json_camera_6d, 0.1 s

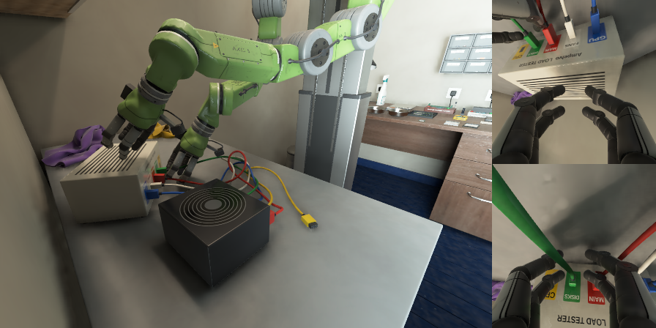R -208 26 654, -57 77 29, 22 48 -85, 32, tips 18 -23 147, 18 25 147, -18 23 146, -18 -23 147. L -280 -45 512, -63 62 47, -16 49 -86, 29, tips 19 24 147, 18 -21 148, -18 -22 146, -18 22 146. Base. Camera 325, -2 -91 -41
{"right": {"position": [-0.208, 0.026, 0.654], "rotation": [0.794, 0.417, 0.442, 0.219, 0.481, -0.849], "gripper": 0.032, "thumb": [0.018, -0.023, 0.147], "index": [0.018, 0.025, 0.147], "middle": [-0.018, 0.023, 0.146], "ring": [-0.018, -0.023, 0.147]}, "left": {"position": [-0.280, -0.045, 0.512], "rotation": [0.758, 0.618, 0.210, -0.159, 0.487, -0.859], "gripper": 0.029, "thumb": [0.019, 0.024, 0.147], "index": [0.018, -0.021, 0.148], "middle": [-0.018, -0.022, 0.146], "ring": [-0.018, 0.022, 0.146]}, "base": [0.000, 0.000, 0.000]}

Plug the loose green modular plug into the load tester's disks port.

{"right": {"position": [-0.208, 0.025, 0.654], "rotation": [0.795, 0.419, 0.438, 0.214, 0.482, -0.850], "gripper": 0.032, "thumb": [0.018, -0.023, 0.147], "index": [0.018, 0.025, 0.147], "middle": [-0.018, 0.023, 0.146], "ring": [-0.018, -0.023, 0.147]}, "left": {"position": [-0.226, -0.048, 0.510], "rotation": [0.819, 0.460, 0.344, 0.021, 0.574, -0.819], "gripper": 0.028, "thumb": [0.019, 0.022, 0.146], "index": [0.018, -0.022, 0.147], "middle": [-0.018, -0.021, 0.146], "ring": [-0.018, 0.021, 0.146]}, "base": [0.000, 0.000, 0.000]}
